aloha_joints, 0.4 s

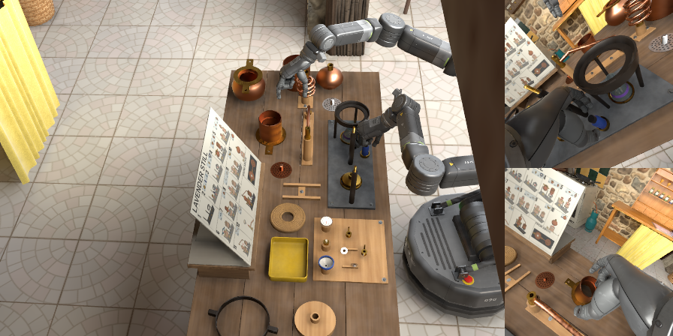R joints 122 32 -89 60 90 -66 35, 732 -196 231, 4 26 -96, 100 -2 3, 50, tips 15 2 124, 15 91 125, 6 43 75, -10 40 66, -21 39 59. L joints 113 11 -92 110 59 -86 91, 484 -74 76, 3 -2 -100, -98 18 -3, 42, tips 15 -19 125, 24 -76 126, 7 -76 125, -10 -41 66, -22 -39 60. Torso joints 133. Base. Camera 942 1357 1636, -2 -66 -75, -99 10 -5
[1.966, 0.193, -1.606, 1.924, 1.023, -1.498, 1.590, 0.44, 0.015, -0.019, 0.125, 0.024, -0.076, 0.126, 0.007, -0.076, 0.125, -0.010, -0.041, 0.066, -0.022, -0.039, 0.060, 2.131, 0.560, -1.554, 1.041, 1.565, -1.150, 0.615, 0.52, 0.015, 0.002, 0.124, 0.015, 0.091, 0.125, 0.006, 0.043, 0.075, -0.010, 0.040, 0.066, -0.021, 0.039, 0.059, 0.133, 0.000, 0.000, 0.000]

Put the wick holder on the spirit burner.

[2.058, 0.307, -1.513, 2.051, 1.152, -1.561, 1.563, 0.45, 0.015, -0.018, 0.125, 0.024, -0.076, 0.126, 0.006, -0.076, 0.125, -0.011, -0.041, 0.065, -0.021, -0.039, 0.059, 2.134, 0.560, -1.553, 1.042, 1.565, -1.153, 0.617, 0.36, 0.015, 0.010, 0.124, 0.015, 0.085, 0.125, 0.006, 0.043, 0.074, -0.011, 0.040, 0.066, -0.021, 0.040, 0.059, 0.132, 0.000, 0.000, 0.000]
